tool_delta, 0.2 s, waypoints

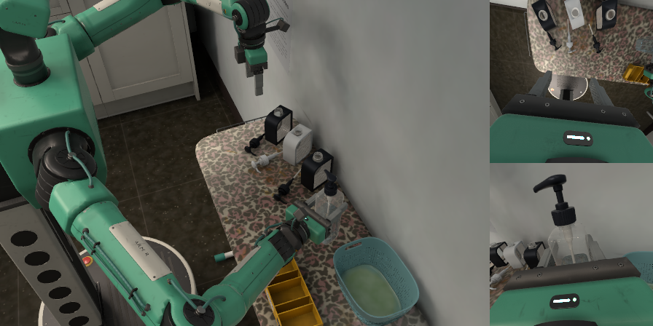R 166 982 796, 73 1 68, 68 0 -73, 56. L -24 807 1079, -1 100 0, 27 0 -96, 76. Base. Camera 1882, -4 72 69, 100 6 0

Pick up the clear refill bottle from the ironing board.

R522458509501500500494 L502511505500500522486 B500500500
